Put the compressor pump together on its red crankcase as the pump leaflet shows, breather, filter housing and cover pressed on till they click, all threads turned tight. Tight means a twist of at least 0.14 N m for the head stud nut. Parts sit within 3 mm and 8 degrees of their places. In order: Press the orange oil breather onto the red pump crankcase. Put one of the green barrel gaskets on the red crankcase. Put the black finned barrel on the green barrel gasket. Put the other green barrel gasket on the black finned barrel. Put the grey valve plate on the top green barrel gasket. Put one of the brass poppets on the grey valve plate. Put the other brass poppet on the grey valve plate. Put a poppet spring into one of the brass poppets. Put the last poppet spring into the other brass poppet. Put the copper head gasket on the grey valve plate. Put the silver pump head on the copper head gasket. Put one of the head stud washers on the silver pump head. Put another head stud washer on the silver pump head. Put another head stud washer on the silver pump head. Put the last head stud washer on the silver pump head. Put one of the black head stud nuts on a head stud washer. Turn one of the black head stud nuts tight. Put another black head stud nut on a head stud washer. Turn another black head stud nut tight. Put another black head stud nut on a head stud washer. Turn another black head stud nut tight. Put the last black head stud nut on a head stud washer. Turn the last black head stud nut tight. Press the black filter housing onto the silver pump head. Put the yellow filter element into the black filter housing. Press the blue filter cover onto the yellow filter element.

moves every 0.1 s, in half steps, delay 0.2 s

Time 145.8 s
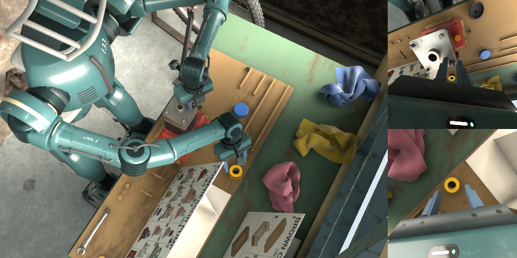C566 R532904396512597479413500451058e459836377 L499869434500600500576500565021e518821506

L500500500500378500500e498490499
L500500500500378500500
L500500500502378501500
L500500500502380501500e499488498
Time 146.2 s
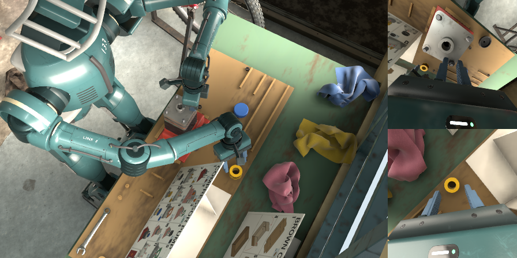C566 R533904396512597479413500451058e459836377 L499869434500600500498500600021e518819507

L500500500501380498500
L500500500501380498500
L500500500500378500500e498486501
L500500500500378500500
